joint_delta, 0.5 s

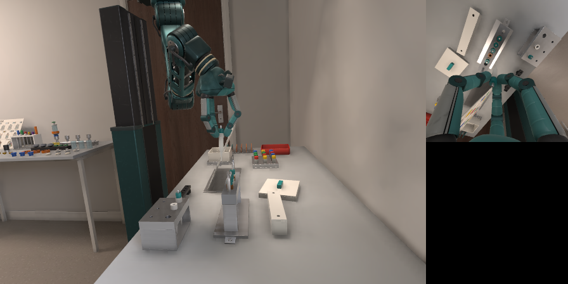R joints 64 20 107 38 -105 130, 321 -339 232, 1 0 -100, -100 -7 -1, 9, tips 0 -21 152, 8 5 151, -7 4 151. Torso joints 826. Base. Camera 459 -938 317, -25 95 -18, 97 24 -7

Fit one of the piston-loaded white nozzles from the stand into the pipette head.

R448446490470573493491t500509496i492494495m507495496 B500500500
